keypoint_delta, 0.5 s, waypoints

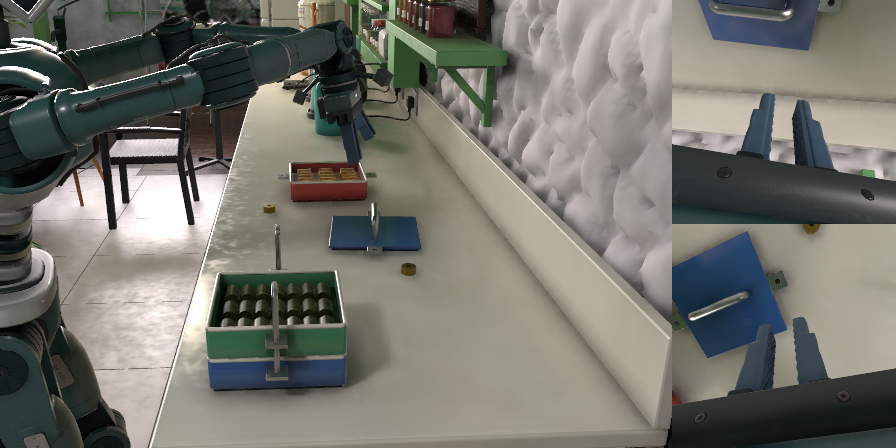R 33 336 1300, 20 98 -3, -19 0 -98, 18. L 65 333 1472, 51 85 -10, 19 0 98, 18. Base. Camera 534, 0 34 94, 100 0 0

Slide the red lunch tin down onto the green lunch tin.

R500500503500501499500501499 L500500502500501500500501500 B519551547
